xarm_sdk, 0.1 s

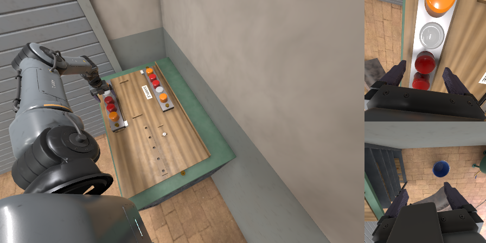R 363 -336 267, 0 0 -100, 0 -100 0, 94. L 114 831 95, 0 0 -100, 99 -14 0, 94. Base. Head 55 61. Camera 197 54 831, 27 40 -87, 82 -57 0
right.set_servo_cartesian([362.7, -336.5, 266.7, 180.0, 0.0, 0.0])
right.set_gripper_position(850)
left.set_servo_cartesian([114.2, 831.4, 95.5, -179.9, 0.2, 81.7])
left.set_gripper_position(850)
base.move(0.0, 0.0, 0.0)
head.move(55.5, 61.0)

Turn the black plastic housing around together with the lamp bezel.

right.set_servo_cartesian([362.6, -336.5, 266.6, 180.0, 0.0, 0.0])
left.set_servo_cartesian([115.1, 834.4, 91.5, -179.8, 0.0, 81.5])
base.move(-0.2, 0.0, 0.0)
